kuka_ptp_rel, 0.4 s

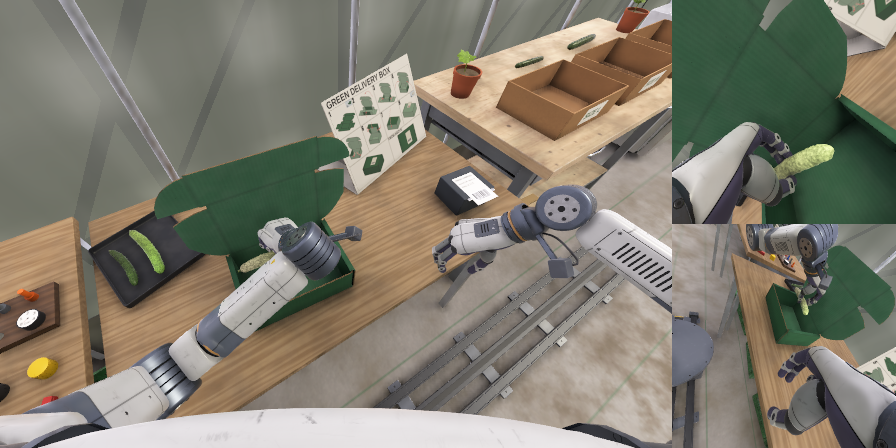R joints 22 64 -32 112 92 -68 -50, 422 -259 953, -2 -1 -100, 19 98 -1, 44, tips 15 17 124, 24 76 125, 7 77 125, -10 40 66, -22 39 60. L joints 20 12 -48 113 -27 -112 57, 475 120 928, 4 26 -97, -88 -44 -15, 21, tips 14 -28 124, 23 -62 126, 6 -65 125, -10 -43 56, -22 -42 51. Torso joints 788. Base. Head 0 53. Camera 125 -2 1492, 61 0 -79, 0 -100 0

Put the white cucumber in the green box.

R: PTP_REL {A1 -0.05, A2 0.06, A3 0.09, A4 -0.24, A5 0.26, A6 -0.02, A7 -0.32}
R: GRIP(43.6)
L: PTP_REL {A1 -1.60, A2 0.05, A3 -4.23, A4 -9.81, A5 -4.29, A6 8.89, A7 8.65}
L: GRIP(5.9)
